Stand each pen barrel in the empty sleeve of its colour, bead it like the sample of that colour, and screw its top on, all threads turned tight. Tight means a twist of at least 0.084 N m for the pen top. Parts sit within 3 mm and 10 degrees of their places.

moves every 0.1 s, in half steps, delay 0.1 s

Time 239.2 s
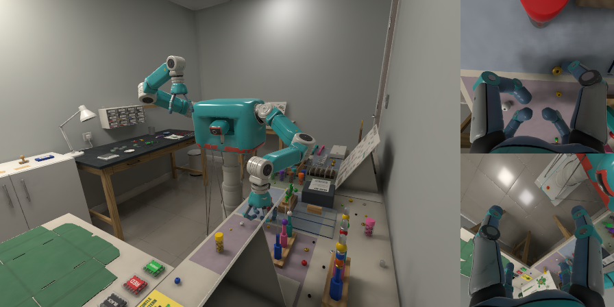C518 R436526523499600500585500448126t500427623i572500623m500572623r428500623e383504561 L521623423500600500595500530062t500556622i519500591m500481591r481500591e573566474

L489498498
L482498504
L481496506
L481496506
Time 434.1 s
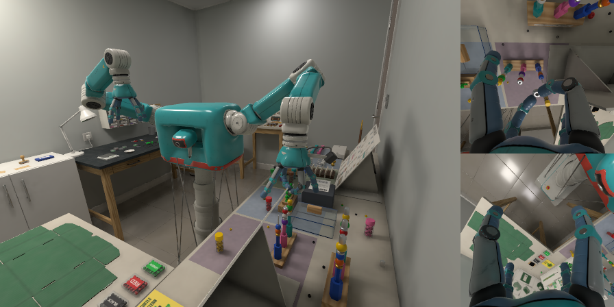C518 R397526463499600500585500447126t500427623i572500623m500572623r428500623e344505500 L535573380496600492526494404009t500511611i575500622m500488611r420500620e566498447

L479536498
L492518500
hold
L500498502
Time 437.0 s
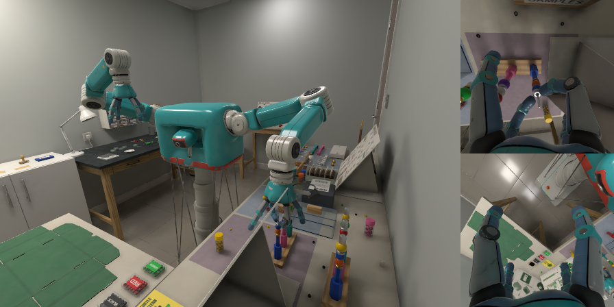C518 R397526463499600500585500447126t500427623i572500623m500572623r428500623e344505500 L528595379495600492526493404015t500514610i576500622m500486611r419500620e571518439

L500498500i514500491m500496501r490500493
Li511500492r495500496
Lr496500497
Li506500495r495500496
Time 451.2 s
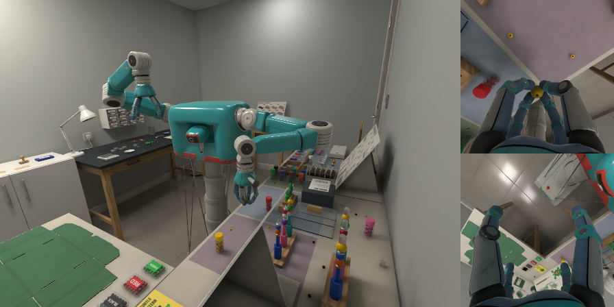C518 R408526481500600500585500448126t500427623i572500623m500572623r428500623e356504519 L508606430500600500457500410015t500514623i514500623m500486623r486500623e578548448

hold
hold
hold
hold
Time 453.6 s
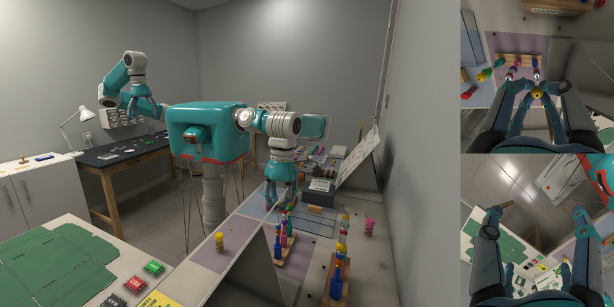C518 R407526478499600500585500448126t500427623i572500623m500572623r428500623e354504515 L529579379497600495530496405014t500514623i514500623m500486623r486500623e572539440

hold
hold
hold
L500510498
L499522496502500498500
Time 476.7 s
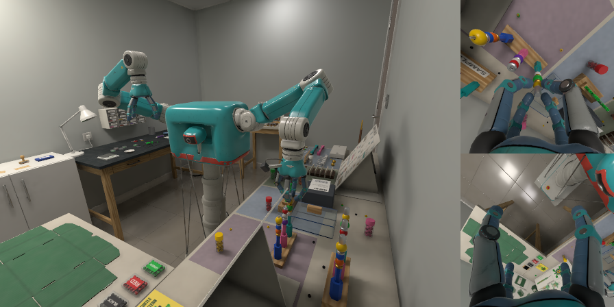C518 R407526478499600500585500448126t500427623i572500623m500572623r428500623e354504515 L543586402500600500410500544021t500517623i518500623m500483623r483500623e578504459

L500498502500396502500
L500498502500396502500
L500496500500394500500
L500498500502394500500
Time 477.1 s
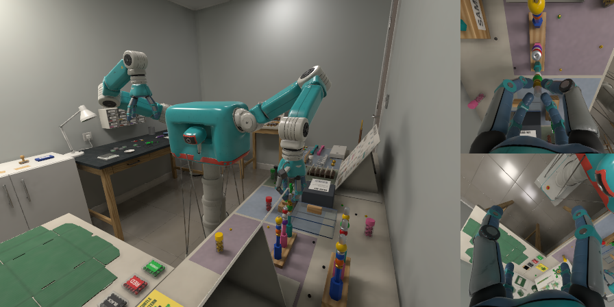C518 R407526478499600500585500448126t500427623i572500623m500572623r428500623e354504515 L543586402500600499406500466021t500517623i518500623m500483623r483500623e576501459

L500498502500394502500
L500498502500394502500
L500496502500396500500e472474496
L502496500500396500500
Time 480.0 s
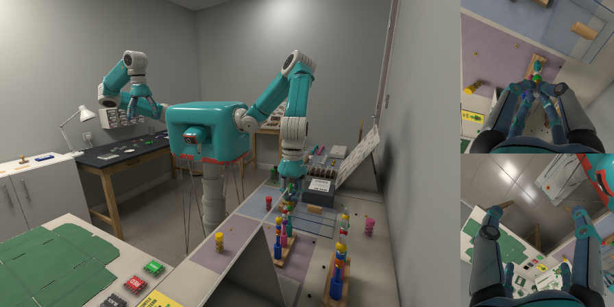C518 R407526478499600500585500448126t500427623i572500623m500572623r428500623e354504515 L542586402500600500580500561009t500511624i512500625m500488625r489500625e560488457

Lt500490494i485500491m500515491r514500491
hold
L500498502500502500500
L500498502500514500500r513500493
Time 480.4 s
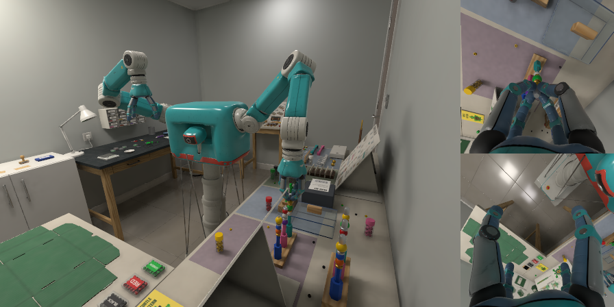C518 R407526478499600500585500448126t500427623i572500623m500572623r428500623e354505515 L543586402500600500580500560007t500510623i511500624m500489623r490500623e560488457

L502500500500530500500
L502500500500544500500
L500498502500554500500
L500498502498576500500
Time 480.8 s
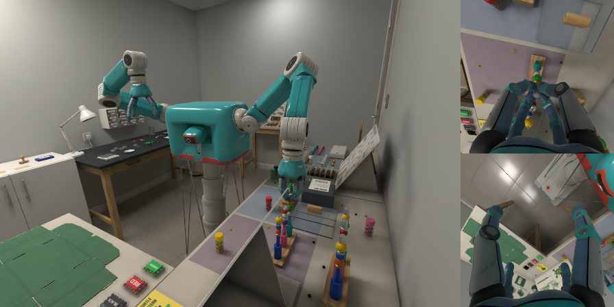C518 R407526478500600500585500448126t500427623i572500623m500572623r428500623e354504515 L543586402500600501593500538007t500510623i510500623m500490623r490500623e563490457

L500498502498596498500
L502498502500604498500
L502498502500606498500
L500500502498606500500
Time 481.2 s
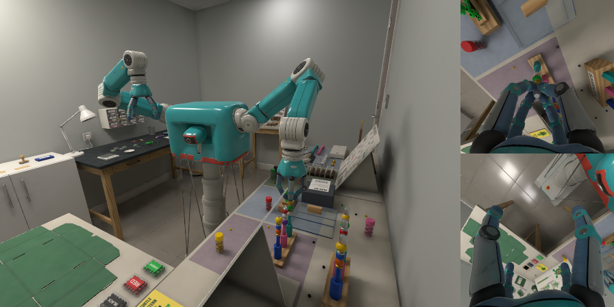C518 R407526478500600500585500448126t500427623i572500623m500572623r428500623e354505515 L543586402500600501594500467007t500510623i510500623m500490623r490500623e569495458

L500498502498606500500
L500498502500606498500
L500500502500606498500
L500498502498606500500
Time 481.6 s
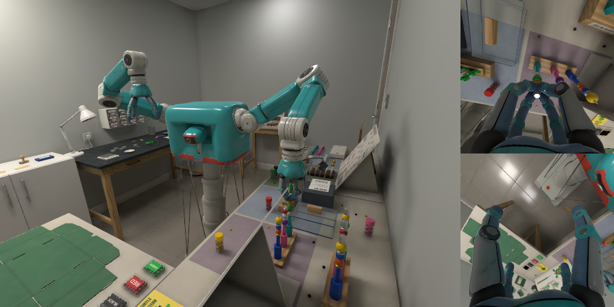C518 R407526478500600500585500448126t500427623i572500623m500572623r428500623e354505515 L542586402501600500541500409007t500510623i510500623m500490623r490500623e575501458

L500498502498608500500
L500498502500608498500
L502498500500606498500
L502498500498606500500
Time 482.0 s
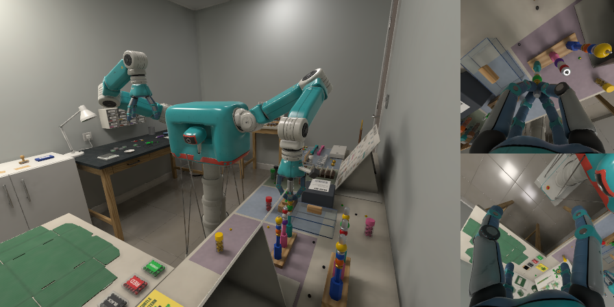C518 R407526478499600500585500448126t500427623i572500623m500572623r428500623e354505515 L542586402501600500461501408007t500510623i510500623m500490623r490500623e577504459

L502498502498606500500
L500498502498606498500
L500498500500608498500
L500498502500608500500
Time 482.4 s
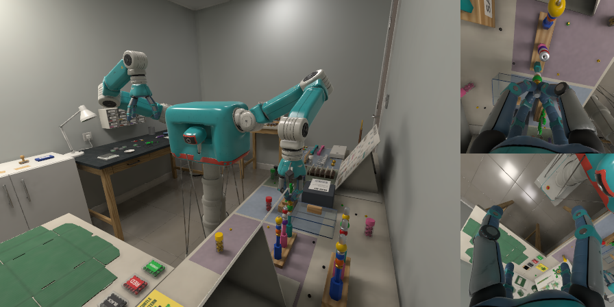C518 R407526478499600500585500448126t500427623i572500623m500572623r428500623e354504515 L543586402500600499410500456007t500510623i510500623m500490623r490500623e578505459

L500498502500606500500
L502498502498606498500
L500498500498608500500
L500498500500606500500
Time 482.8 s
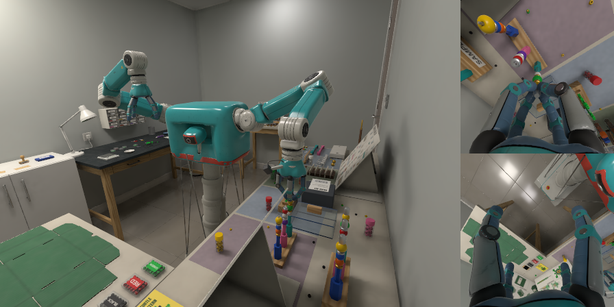C518 R407526478499600500585500448126t500427623i572500623m500572623r428500623e354505515 L543586402500600499410500544007t500510623i510500623m500490623r490500623e579506459

L500498500500606500500
L502498502498608498500
L502498502498604498500
L500498502500588500500
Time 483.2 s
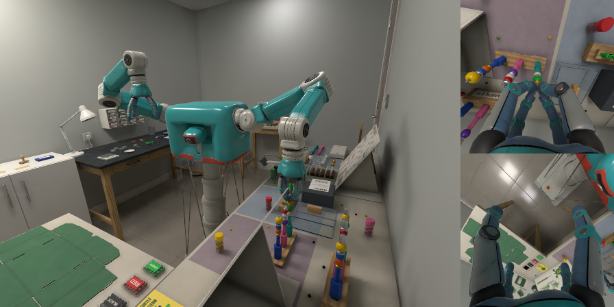C518 R407526478499600500585500448126t500427623i572500623m500572623r428500623e354505515 L543586402500600499471500596007t500510623i510500623m500490623r490500623e579506459

L500498500500568500500
L500498500500538500500
L500498502500512500500
hold
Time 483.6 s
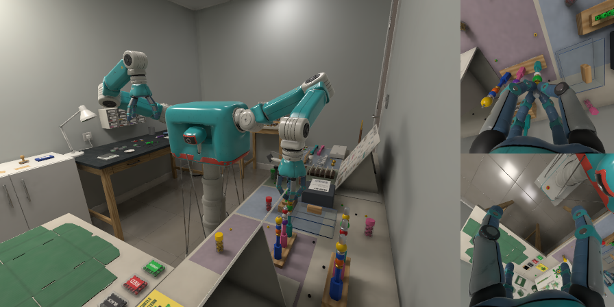C518 R407526478499600500585500448126t500427623i572500623m500572623r428500623e354504515 L542586402499600500512500599007t500510623i510500623m500490623r490500623e580507459

hold
Lt500495498i492500496m500508496r507500496
Lt500499500i499500500m500501500r501500500
Lt500501500i501500500m500499500r499500500
Lt500502500i503500500m500497500r498500500
Lt500504499i503500499m500497499r496500499
Lt500506499i506500499m500494499r494500499
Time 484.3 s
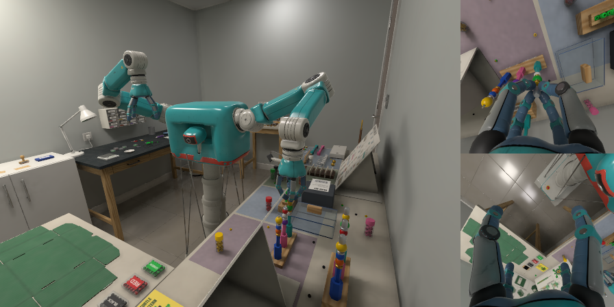C518 R407526478499600500585500448126t500427623i572500623m500572623r428500623e354504515 L542586402499600500512500599011t500512623i513500624m500487624r488500623e580507459

Lt500505500m500495500r495500500
hold
Li501500500
L502496500500494500500
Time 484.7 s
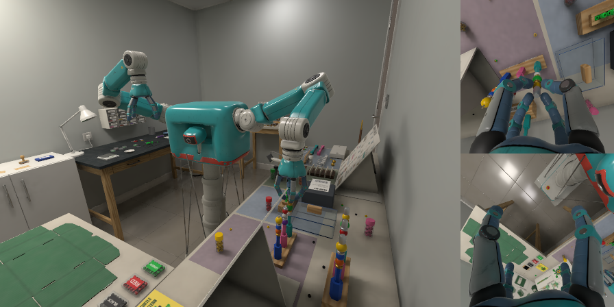C518 R407526478499600500585500448126t500427623i572500623m500572623r428500623e354504515 L543587402499600500512500599021t500517623i518500623m500483623r483500623e580507459

L502496500500482500500
L500496502500462500500
L500498502500440500500
L500498502500420500500
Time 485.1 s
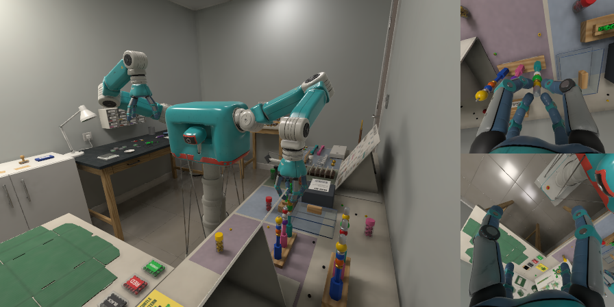C518 R407526478499600500585500448126t500427623i572500623m500572623r428500623e354504515 L543586402499600500497500600022t500518623i518500623m500482623r483500623e580507459

L500496500500406502500
L500496500500400502500
L500498502500398500500
L500498502502398500500
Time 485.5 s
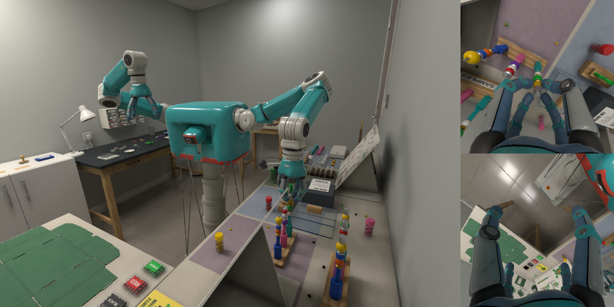C518 R407526478499600500585500448126t500427623i572500623m500572623r428500623e354504515 L543586402500600499427500569022t500518623i518500623m500482623r483500623e579506459

L500496502500400502500
L500498500500400502500
L500498502502400500500
L502498502502398500500
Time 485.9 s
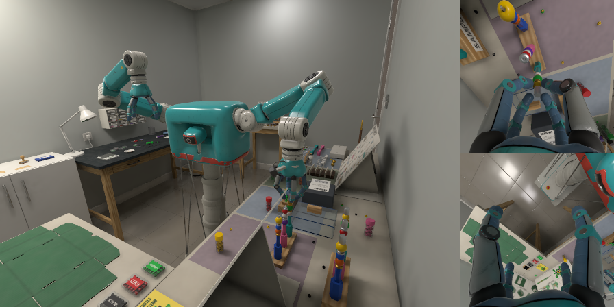C518 R407526478499600500585500448126t500427623i572500623m500572623r428500623e354504515 L542586402500600500400500499022t500518623i518500623m500482623r483500623e579505459

L502496500500398500500
L500496500500400502500
L500498502500400502500
L500498502500400500500
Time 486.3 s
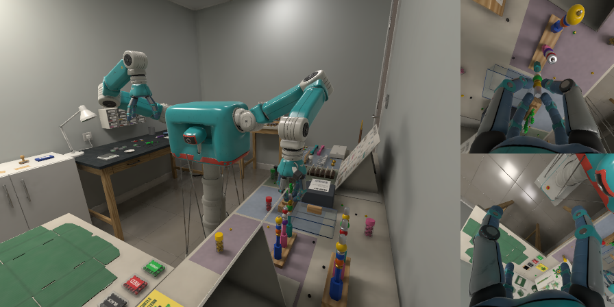C518 R407526478499600500585500448126t500427623i572500623m500572623r428500623e354504515 L543586402500600500429500429022t500518623i518500623m500482623r483500623e578505459

L500498502500400500500e491488498
L500498502500398500500
L500496500500398502500
L500498500500400502500
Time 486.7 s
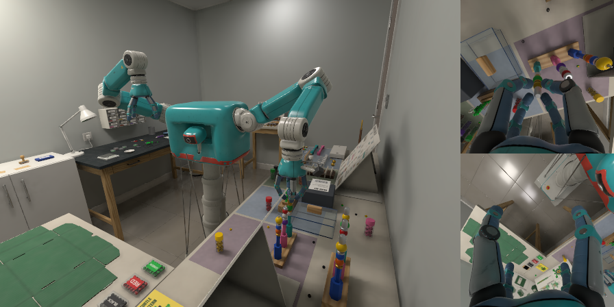C518 R407526478499600500585500448126t500427623i572500623m500572623r428500623e354504515 L543586402501600500499500400022t500518623i518500623m500482623r483500623e577503459

L502498502502400500500
L500496502502400500500
L500496502500400502500e479478498
L500498502500400502500
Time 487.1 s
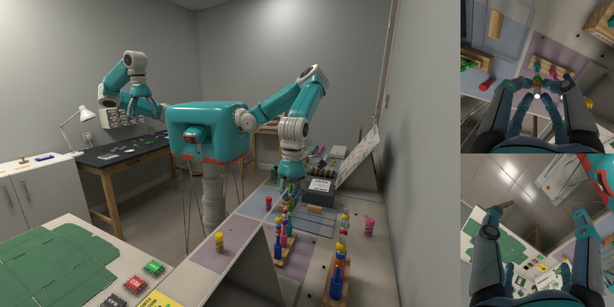C518 R407526478499600500585500448126t500427623i572500623m500572623r428500623e354504515 L543586402501600501568500427022t500518623i518500623m500482623r483500623e575500458

L500498500500398500500
L500496500500398500500
L502496502500400502500
L500498502500400502500
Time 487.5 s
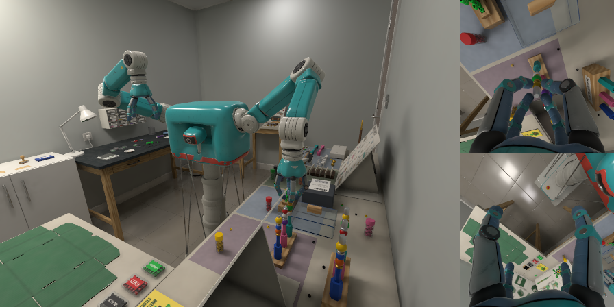C518 R407526478499600500585500448126t500427623i572500623m500572623r428500623e354504515 L543586402500600500600500496022t500518623i518500623m500482623r483500623e569494458

L500498500500408502500
L502498500500426502500
L502498502502450500500
L500496502500478500500
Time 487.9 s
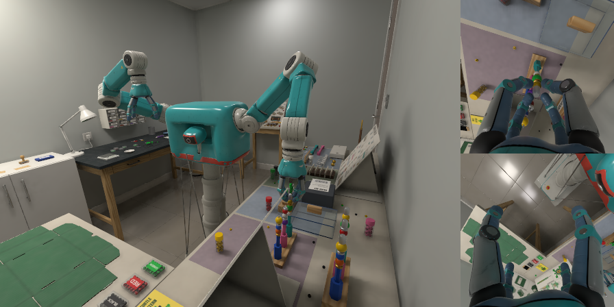C518 R407526478499600500585500448126t500427623i572500623m500572623r428500623e354504515 L543586402500600500583500555022t500518623i518500623m500482623r483500623e562489457

hold
hold
hold
Lt500495500i496500500m500505500r505500500
hold
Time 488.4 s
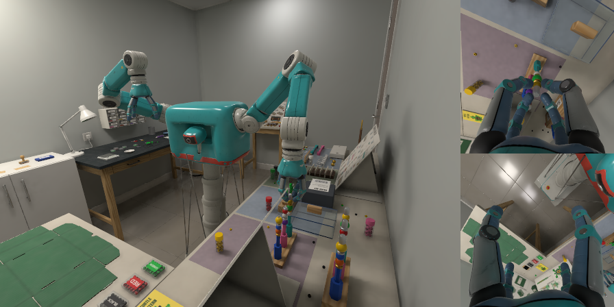C518 R407526478499600500585500448126t500427623i572500623m500572623r428500623e354504515 L543586402500600500580500560022t500518623i518500623m500482623r483500623e561488457

Lt500495500i496500500m500506500r505500500
Lt500495500i495500500m500506500r505500500
Lt500495500m500506500r505500500
Li495500500r505500500
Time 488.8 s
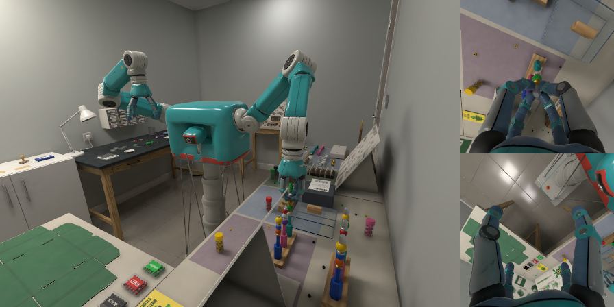C518 R407526478499600500585500448126t500427623i572500623m500572623r428500623e354504515 L542586402500600500580500560010t500512623i513500623m500488624r488500623e561488457

Lt500498499i498500499m500504498r502500499
Lt500494497i493500496m500509495r507500496
Lt500491495i488500493m500514492r512500493
Lt500490494i486500492m500515491r514500492
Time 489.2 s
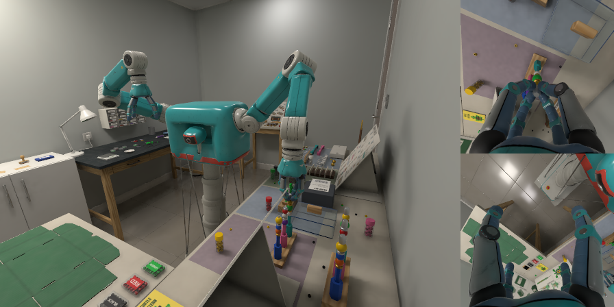C518 R407526478499600500585500448126t500427623i572500623m500572623r428500623e354504515 L542586402499600500580500560008t500511624i512500623m500489624r490500624e561488457

L500498502500506500500t500490494i487500493
L500498502500522500500
L500498502500538500500
L502498502500548500500
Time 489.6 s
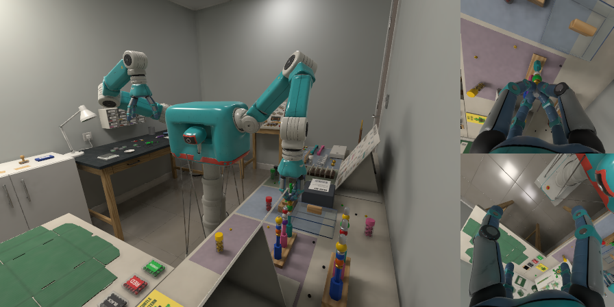C518 R407526478500600500585500448126t500427623i572500623m500572623r428500623e354504515 L542586402500600500583500556007t500510623i511500623m500490624r491500623e562489457

L502498502500564498500
L500498502500586498500
L500498502500602500500
L500498502500606500500
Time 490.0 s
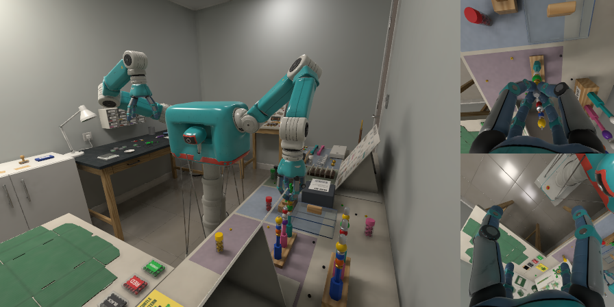C518 R407526478500600500585500448126t500427623i572500623m500572623r428500623e354504515 L543586402500600501600500506007t500510623i511500623m500490623r491500623e567493458

L502498502498606498500
L500498502498606498500
L500498502500606500500
L500498502500606500500
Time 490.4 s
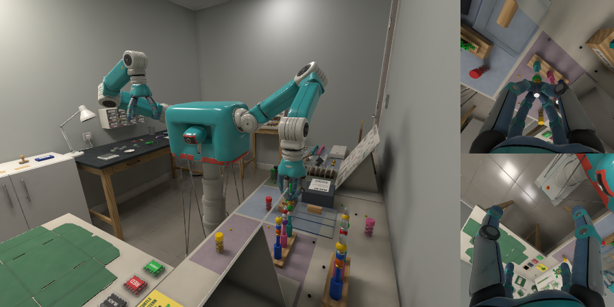C518 R407526478500600500585500448126t500427623i572500623m500572623r428500623e354504515 L543586402500600500573500431007t500510623i511500623m500490623r491500623e573499458

L502498500498606498500
L500498502498608498500
L500498502500608500500
L502498502500606500500
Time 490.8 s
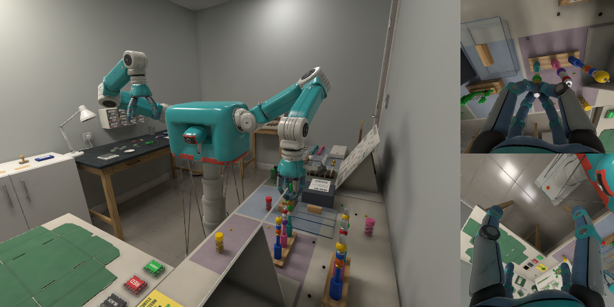C518 R407526478500600500585500448126t500427623i572500623m500572623r428500623e354504515 L542586402501600500500500400007t500510623i511500623m500490623r491500623e577503459

L502498500498606498500
L500498502498608498500
L500498502500606500500
L500498500500606500500
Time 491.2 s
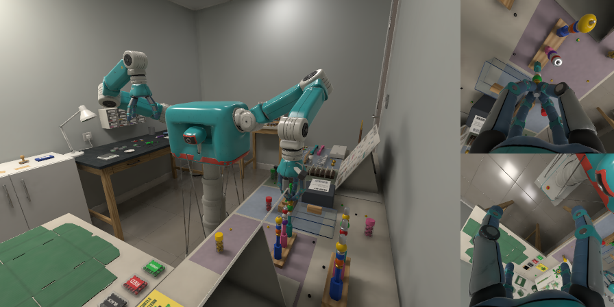C518 R407526478500600500585500448126t500427623i572500623m500572623r428500623e354504515 L543586402501600500427500432007t500510623i511500623m500490623r491500623e578504459

L500498500498606500500
L500498502498608500500
L502498502498608498500
L502498502500606498500
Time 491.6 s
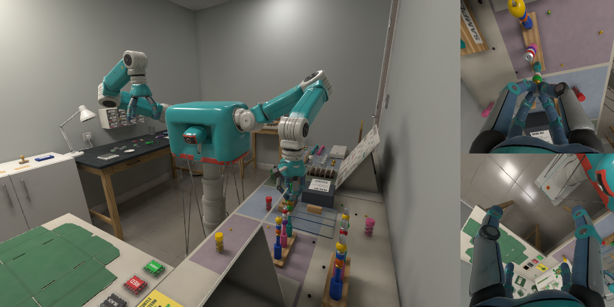C518 R407526478499600500585500448126t500427623i572500623m500572623r428500623e354504515 L543586402500600499400500506007t500510623i511500623m500490623r491500623e579505459

L500498502500606500500
L500498500498608500500
L500498500498608498500
L500498500500606498500
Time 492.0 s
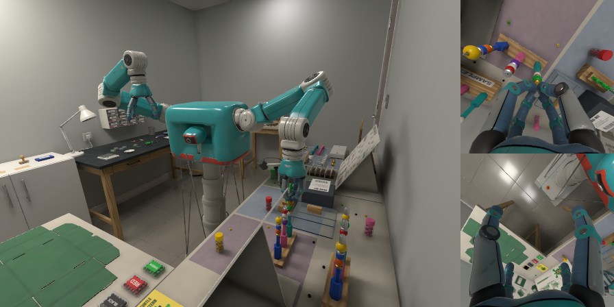C518 R407526478499600500585500448126t500427623i572500623m500572623r428500623e354504515 L543586402499600499437500577007t500510623i511500623m500490623r491500623e579506459

L500498500500596500500
L500498502500578500500
L500498502500554500500
L500498502500526500500
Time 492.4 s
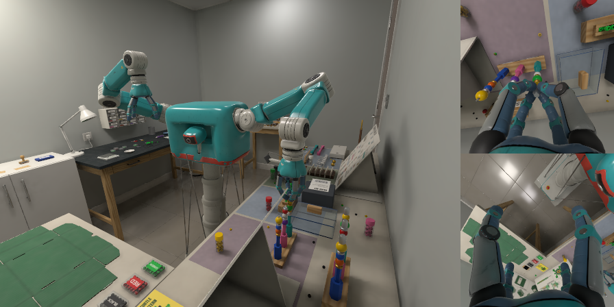C518 R407526478499600500585500448126t500427623i572500623m500572623r428500623e354504515 L543586402500600500502500600007t500510623i511500623m500490623r491500623e580507459

hold
hold
Lt500492496i490501495m500511494r510501494
Lt500497498i496500498m500504498r504500498
Lt500501500i501500500m500499500r499500500
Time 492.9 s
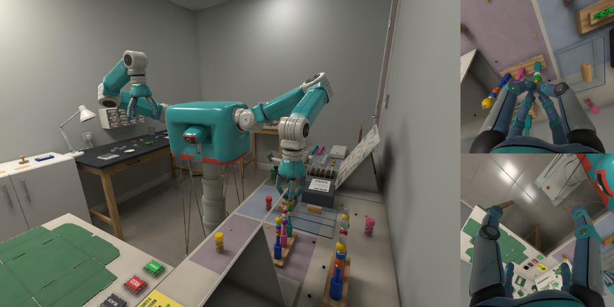C518 R407526478499600500585500448126t500427623i572500623m500572623r428500623e354504515 L542586402499600500514500599007t500510623i511500623m500490624r491500623e580507459

Lt500502500i502500500m500498500r498500500
Lt500503500i503500500m500497500r497500500
Lt500504500i504500500m500496500r496500500
Lt500505500i505500500m500494500r494500500
Li503500500m500496500
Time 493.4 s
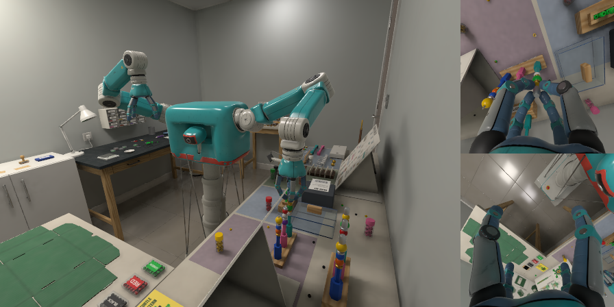C518 R407526478499600500585500448126t500427623i572500623m500572623r428500623e354504515 L542586402499600500514500599016t500515623i515500623m500486624r486500623e580507459

hold
hold
hold
L502496500500496500500
L502496500500490500500
